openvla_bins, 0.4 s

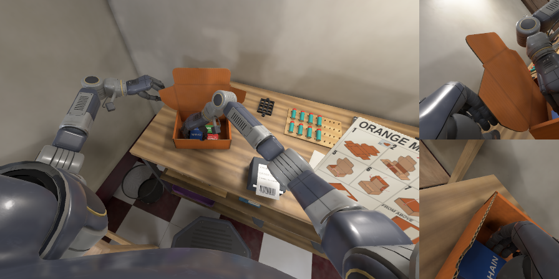R -62 -14 734, 0 54 84, -100 -2 1, 64, tips 16 7 125, 22 87 126, 4 86 125, -13 87 122, -27 89 109. L -201 -181 689, 58 26 77, -75 54 38, 5, tips 15 -37 124, 21 -57 125, 4 -57 125, -12 -58 122, -28 -59 109. Base. Head 9 57. Camera 628, 0 -54 -84

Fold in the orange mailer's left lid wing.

128 128 129 128 128 128 172 128 128 128 128 128 128 128 128 128 128 128 128 128 128 128 135 160 111 128 128 128 14 128 128 128 129 128 128 128 128 128 128 128 128 128 128 128 128 128 128 128 128
